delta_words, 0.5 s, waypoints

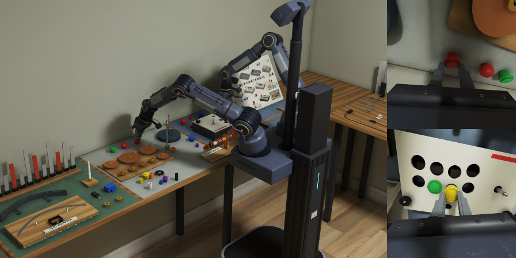R 184 1268 2858, 0 100 0, -53 0 -85, 23. L -293 1332 2645, -34 91 22, -54 0 -84, 29. Base. Camera 1372, 0 44 90, 100 0 0

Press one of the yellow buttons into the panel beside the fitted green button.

R down 19 tipaway 0 close 5 L right 0 B500500500
